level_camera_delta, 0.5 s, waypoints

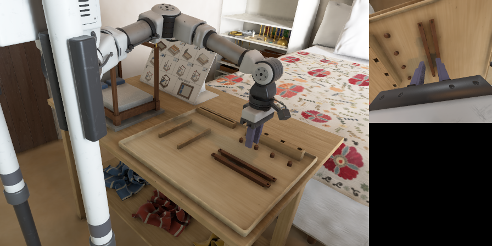R 231 453 709, -1 100 0, -70 0 -72, 28. Base. Camera 571, 2 49 87, 100 -5 0

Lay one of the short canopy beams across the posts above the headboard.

R532517485500500499500
